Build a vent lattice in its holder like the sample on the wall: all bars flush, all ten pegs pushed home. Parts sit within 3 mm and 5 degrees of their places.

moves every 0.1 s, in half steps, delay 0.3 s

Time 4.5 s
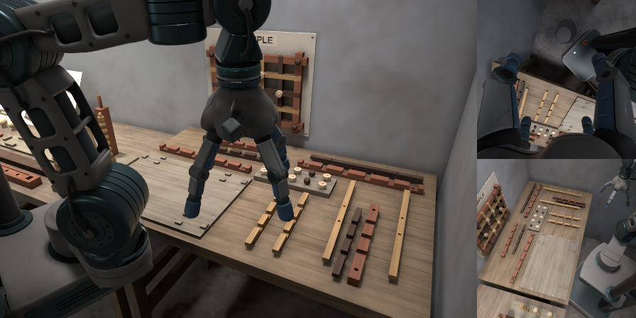C529 R503575368500600500432500574160t500407658i593500658m500593658r407500658e432519364

B507501548
R500500500 B505500536
B503500521
R499500496
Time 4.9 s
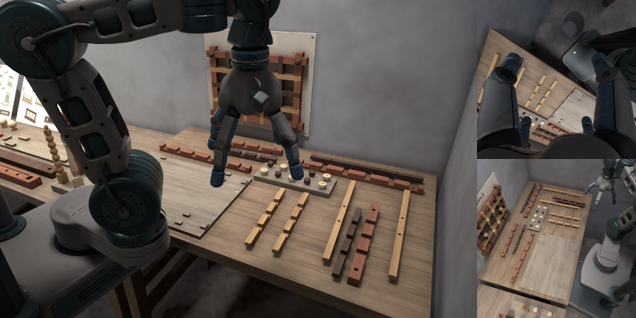C529 R506575389500600500420500560160t500407658i593500658m500593658r407500658e438519371

hold
hold
hold
hold
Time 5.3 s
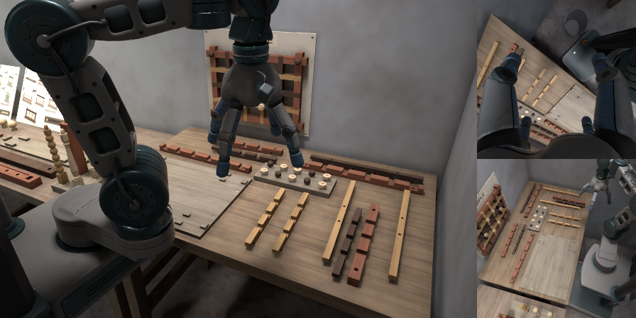C529 R506575393500600500418500557160t500407658i593500658m500593658r407500658e438519373

Ri503500499r497500499
Ri511500495r489500495
Ri518500490r482500490
Ri521500487r479500487
hold
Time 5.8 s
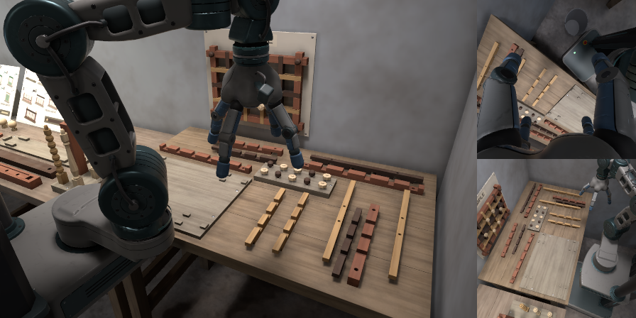C529 R506575393500600500418500557160t500407658i594500657m500593658r406500657e438519373

Ri513500491r487500491
Ri508500494r492500494
Ri507500494r493500494
Rt500501500i504500496m500499500r496500496
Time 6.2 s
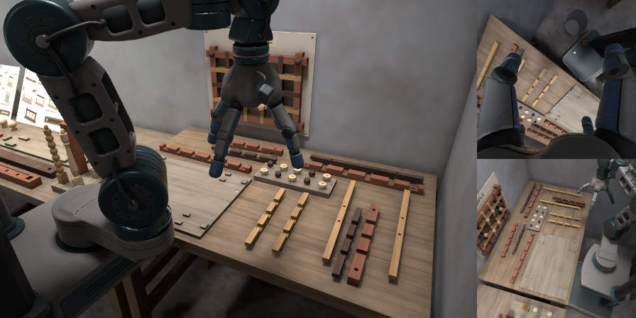C529 R506575393500600500418500557160t500407658i615500645m500593658r385500645e438519373

R505504505500502500500t500512500m500488500e498504527
R509512514500504500500e492510563
R510518525500506500500t500511500m500489500e495510562
R508516525500508500500t500510499m500490499e500504539
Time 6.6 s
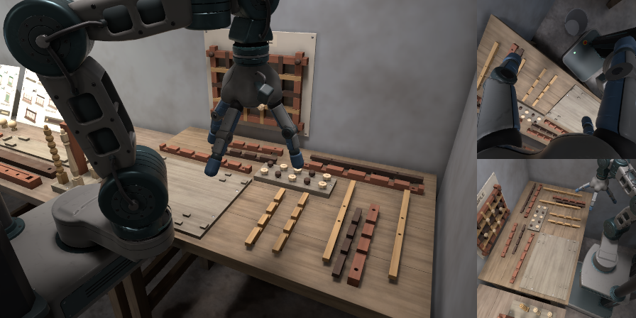C529 R507575393500600500418500557160t500407658i623500639m500593658r377500639e438520375

R509514521500508500500t500511500m500489500e509500521
R520528534500512500500t500511500m500489500e520496518
R529546555498520500500t500512500m500489500e532492524
R535558566498526500500t500511500m500489500
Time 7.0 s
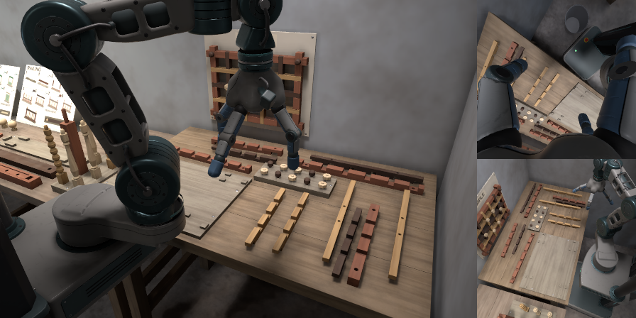C529 R509579397500600500421500561135t500423658i624500638m500578658r376500638e439521384

R538562571500528498500t500511500m500489500
R541562575500530498500t500512500m500489500
R542562577500532498500t500512500m500489500
R542560579502532498500t500512500m500488500
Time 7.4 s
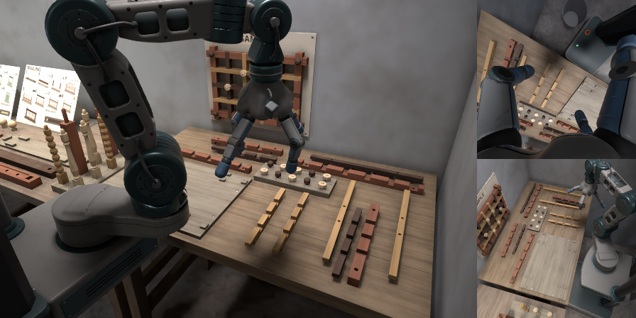C529 R515589409499600499431500573108t500438658i624500638m500565658r376500638e448518391

R542560579502534498500t500512500m500488500
R542558577502534498500t500512500m500488500
R544558578502536498500t500513500m500487500
R545556580502536498500t500513500m500487500
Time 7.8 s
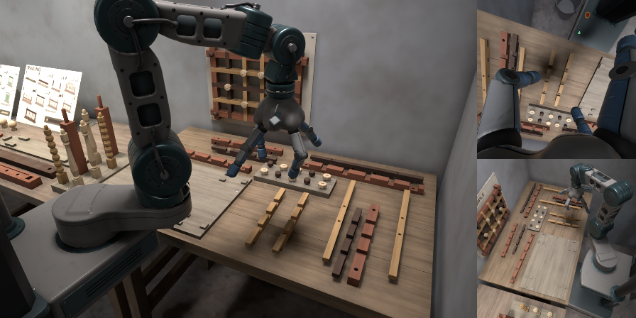C529 R524602425499600499450500587081t500452658i624500638m500552658r376500638e462517402

R545554582502536498500t500513500m500487500
R545552582502536498500t500506500m500487500
R545550582500536498500t500505500m500494500
R548546586502536498500m500493500
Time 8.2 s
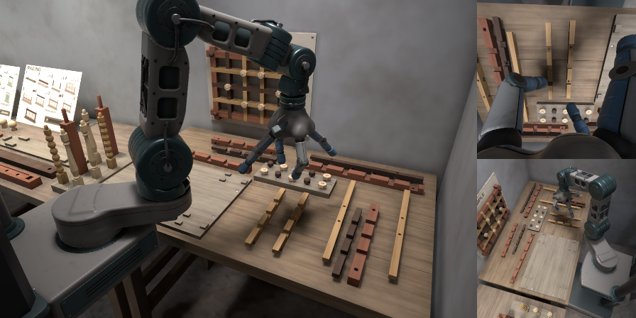C529 R534615441499600499475500597051t500468658i624500638m500538658r376500638e477520415

R548542588502536498500t500505498i500500501m500494497r500500501
R549534590503534497500t500501500m500496500
R551526589505534497500m500498500
R551522591507532496500
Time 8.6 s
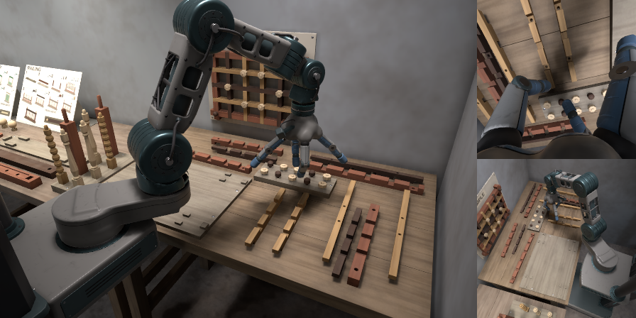C529 R543625459499600499501501600035t500474658i624500638m500528658r376500638e489528430

R551520591507532496500
R549520592506530499500r500500499
R548522588505526497500i500500499
R543524574507522496500
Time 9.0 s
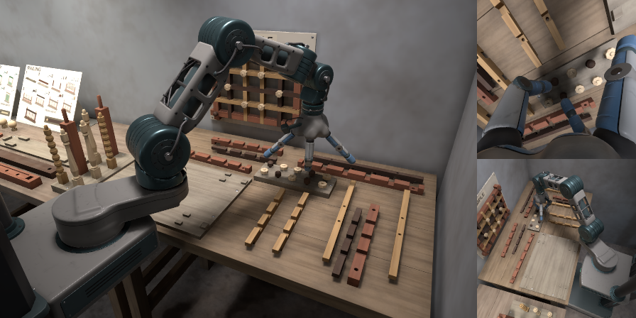C529 R554631478500600502526498597031t500475658i624500638m500525658r376500639e498540443

R536526562507518496500
R526526541507514496500
R516528525507508494500
R507518513505504495500
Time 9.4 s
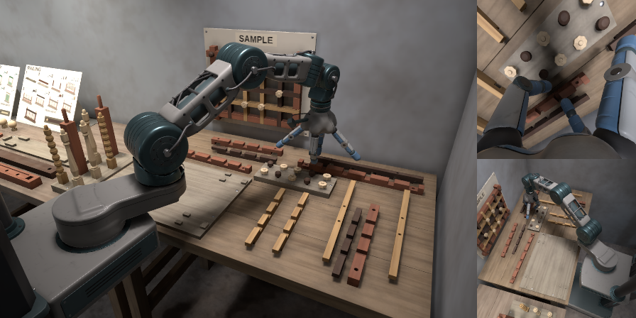C529 R563636495502600505543495590031t500475658i624500638m500525658r376500638e505557453

hold
hold
R502500500
hold
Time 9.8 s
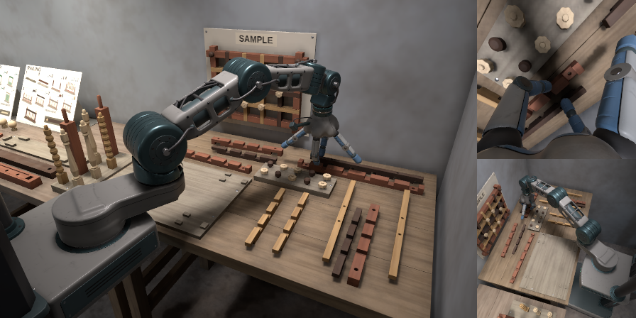C529 R566640500505600508548490587031t500475658i624500638m500525658r376500638e505560454

hold
R500510498
R500520498
R502526500
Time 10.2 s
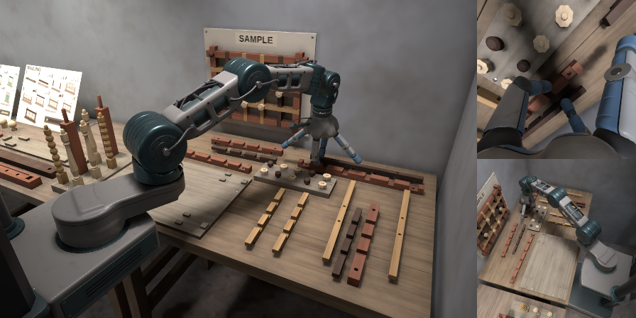C529 R566641500505600508548490587031t500475658i624500638m500525658r376500638e505561454

R502526500
R500522500
R500516500
R500508500
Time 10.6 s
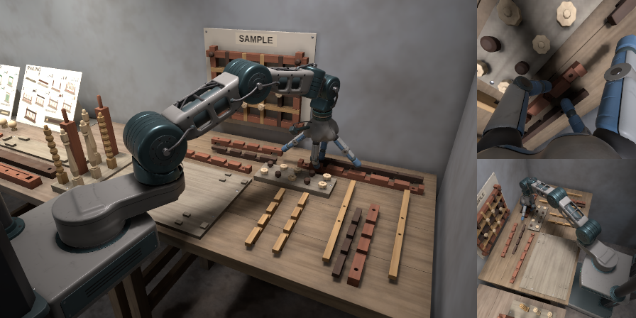C529 R566645500505600508548490587031t500475658i624500638m500525658r376500638e506563454

hold
hold
Rt500504500m500496500
Rt500506500m500495500
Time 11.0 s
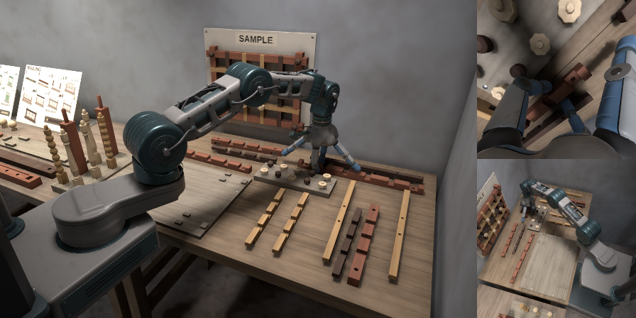C529 R566648500505600508548490587031t500475658i624500638m500525658r376500638e506563455

Rt500506500m500494500
Rt500506497i499500500m500491496r501500500
Rt500512494i496500503m500482491r504500503
Rt500513493i493500506m500480489r507500506
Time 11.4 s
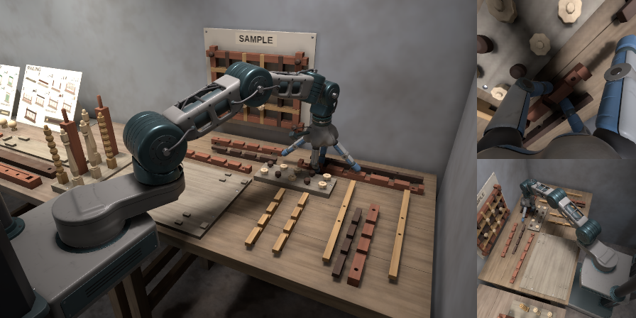C529 R566648500505600509548490587023t500479658i624500638m500521658r376500638e506563455

Ri493500505r507500505
Ri493500505m500480490r507500505
Rt500513493i493500505m500480489r507500505
Ri493500505r507500505
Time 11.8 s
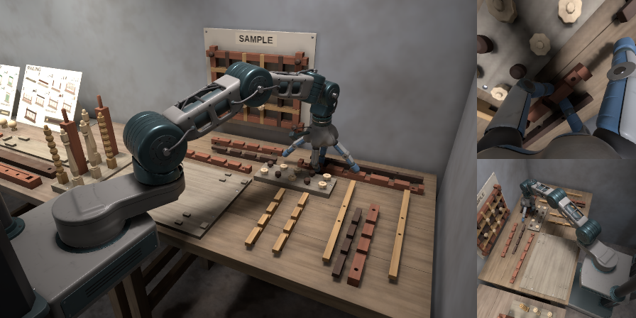C529 R566648500505600508548490587019t500481657i618500643m500519657r381500642e506563455

Ri493500505r507500505
R498500500t500513494i493500505r507500505
R487500507500500502500i493500504m500479489r507500505
R471498515499500504500i493500504r507500505
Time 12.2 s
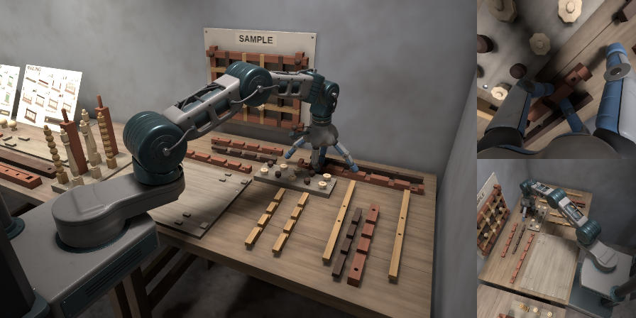C529 R567648500506600508548490587018t500481656i610500648m500519657r384500644e506563455

R454498525497500505500i492500504
R443500531495500505500
R438500534495500505500t500512494i495500503m500481490r507500505
R436500535495500505500
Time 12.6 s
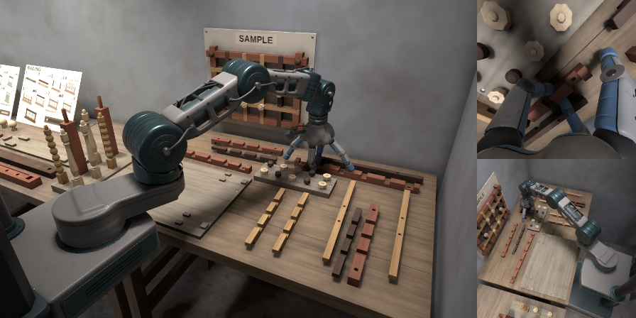C529 R561647503505600507548492587018t500481657i602500653m500518657r384500645e503560457

R438500532495500505500t500511495m500483491r507500505
R443500531495500505500
R454502525495500507500r507500505
R464500520m500484492
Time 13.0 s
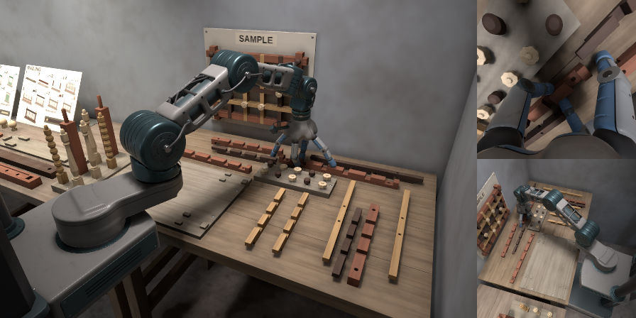C529 R548647510503600503548496587019t500481657i598500656m500518657r385500645e496556463

R478500511
hold
hold
Rt500510495m500485492
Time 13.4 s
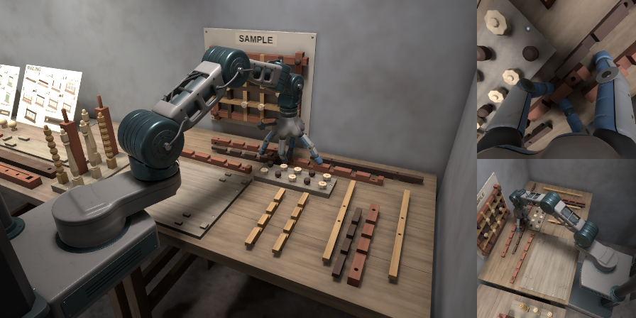C529 R540647515501600500548499588019t500481657i598500656m500518657r385500646e492555467

hold
R500502500
Rt500509496m500487494r505500503
R500502500t500504499m500495498r502500502
Rt500499500m500501500r500500501
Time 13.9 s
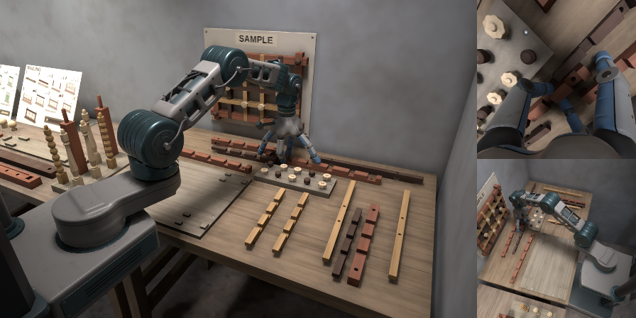C529 R540647515501600500548500588019t500481657i598500656m500518657r385500646e492555467

Rt500497500m500503500
Rt500496500m500504500r499500499
hold
Rt500498500
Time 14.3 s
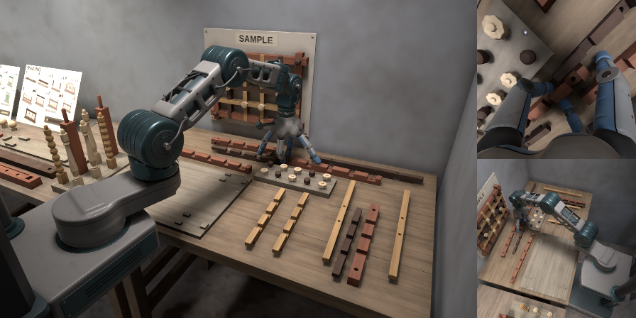C529 R540648515501600500548499587023t500479658i598500656m500520657r384500645e492555467

hold
hold
Rr501500500
hold
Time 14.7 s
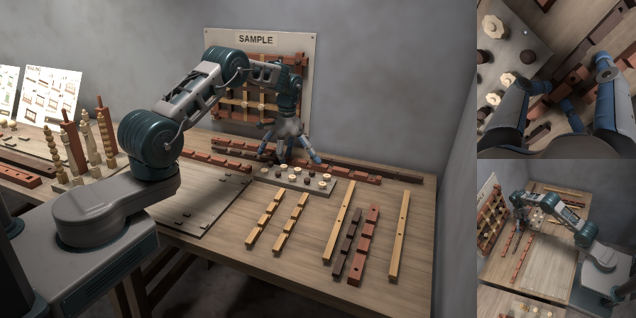C529 R540648515501600500548499588028t500476657i598500656m500523657r383500644e493556467

hold
R500492500r503500501
R502482500r504500502
R507470496i503500498m500501500r502500501
R518464490i515500492r495500497
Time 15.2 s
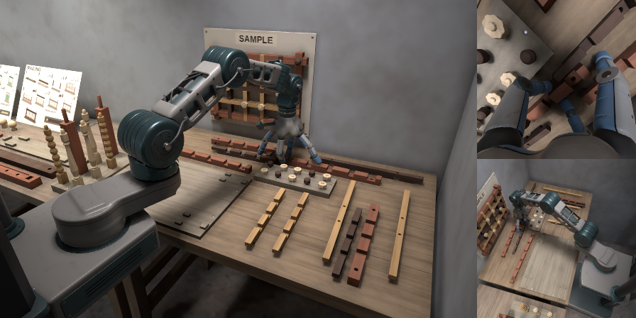C529 R540648515500600500548500588028t500476657i598500656m500523657r383500644e493555467

R542468476503500497500i520500488r493500495
R564476465505500497500t500499500i520500487m500501500r493500495
R576488456507500496500i513500490r495500496
R578496454507500496500r496500497
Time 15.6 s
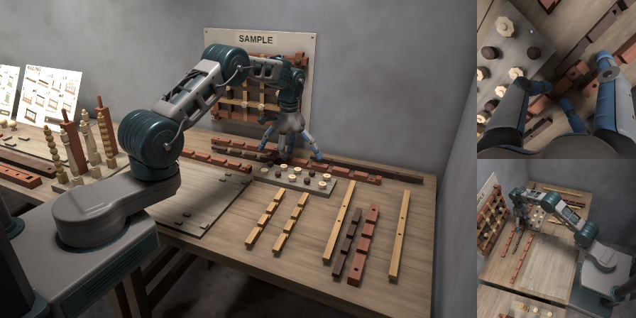C529 R543641513500600501548499588029t500476657i605500652m500524657r383500644e494554464

R571500460507500496500i505500495
R560502466505500497500
R542506476503500497500
R526510486503500497500
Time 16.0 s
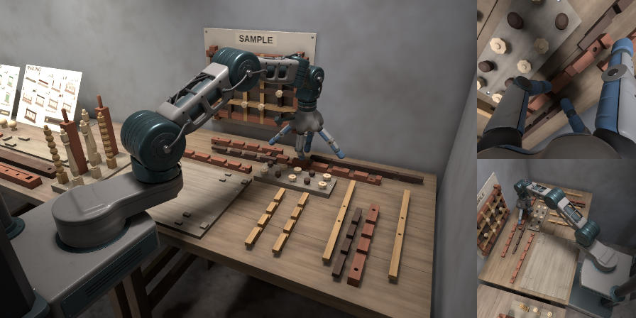C529 R559639504503600506548493587031t500475657i621500641m500525657r377500639e502557457

R513506493
Ri501500500
hold
hold
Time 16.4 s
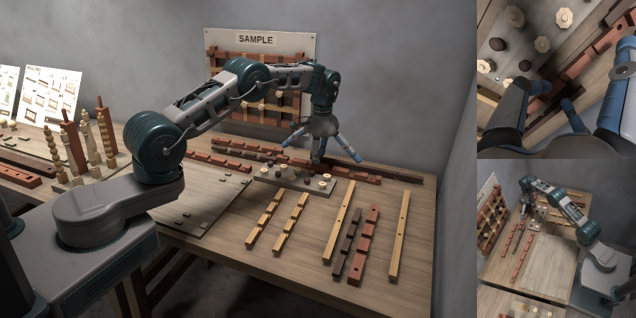C529 R567640500505600509548490587031t500475657i623500638m500525657r376500638e506561454

hold
R500500502
hold
hold
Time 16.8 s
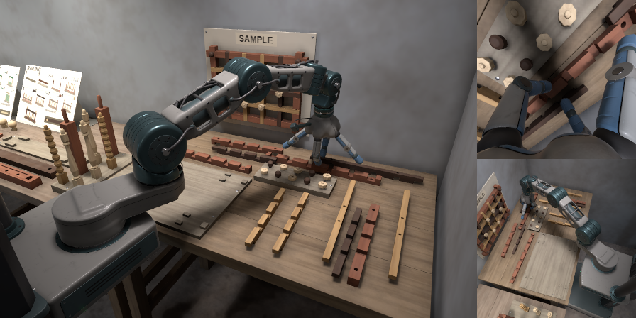C529 R567640499505599509548490587031t500475657i624500638m500525657r376500638e506560454

hold
R500512500
R500524500
R500530500
R500526500
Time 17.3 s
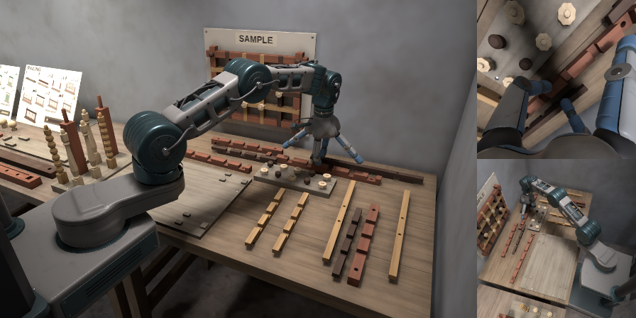C529 R567640500505599509548490587031t500475657i624500638m500525657r376500638e506561454

R500520500
R500514500
R500508500
hold
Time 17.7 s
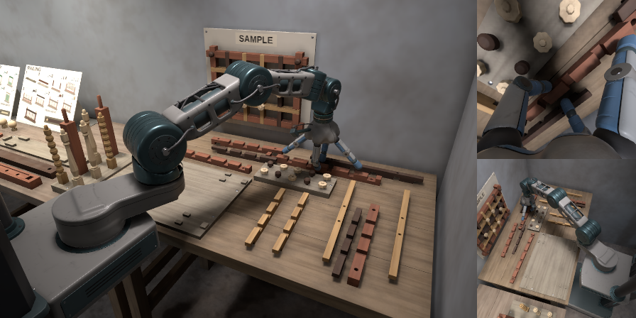C529 R567646500505600509548490587031t500475657i624500638m500525657r376500638e506564454

hold
Rt500505500m500495500
hold
Rt500505500m500495500
